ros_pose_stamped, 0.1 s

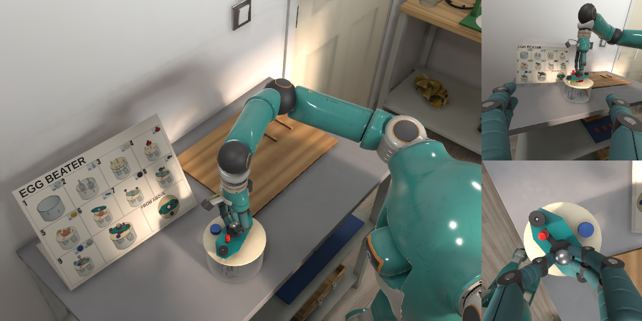R 486 -143 162, 0 0 -100, 42 -91 0, 16, tips 0 -17 145, 12 17 146, -12 16 146. L 453 196 199, 36 -93 -7, -93 -37 0, 126, tips 0 75 145, 12 -74 147, -12 -74 147. Base. Camera 574 609 1170, -9 -69 -72, -99 14 0
right_pose: {position: {x: 0.4856, y: -0.1431, z: 0.1622}, orientation: {x: 0.977, y: 0.214, z: -0.001, w: 0.000}}
right_gripper: {position: 0.0161}
right_thumb: {thumb_x: 0.0000, thumb_y: -0.0170, thumb_z: 0.1451}
right_index: {index_x: 0.0115, index_y: 0.0167, index_z: 0.1464}
right_middle: {middle_x: -0.0115, middle_y: 0.0158, middle_z: 0.1464}
left_pose: {position: {x: 0.4532, y: 0.1962, z: 0.1985}, orientation: {x: 0.604, y: -0.412, z: 0.564, w: 0.384}}
left_gripper: {position: 0.1261}
left_thumb: {thumb_x: 0.0000, thumb_y: 0.0751, thumb_z: 0.1454}
left_index: {index_x: 0.0115, index_y: -0.0741, index_z: 0.1465}
left_middle: {middle_x: -0.0115, middle_y: -0.0741, middle_z: 0.1465}
base: {forward: 0.0000, left: 0.0000, turn_left: 0.000}

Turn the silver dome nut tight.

right_pose: {position: {x: 0.4871, y: -0.1421, z: 0.1621}, orientation: {x: 0.999, y: -0.042, z: -0.001, w: 0.000}}
right_gripper: {position: 0.0013}
right_thumb: {thumb_x: 0.0000, thumb_y: -0.0061, thumb_z: 0.1411}
right_index: {index_x: 0.0115, index_y: 0.0082, index_z: 0.1444}
right_middle: {middle_x: -0.0115, middle_y: 0.0073, middle_z: 0.1435}
left_pose: {position: {x: 0.4532, y: 0.1962, z: 0.1990}, orientation: {x: 0.604, y: -0.413, z: 0.564, w: 0.384}}
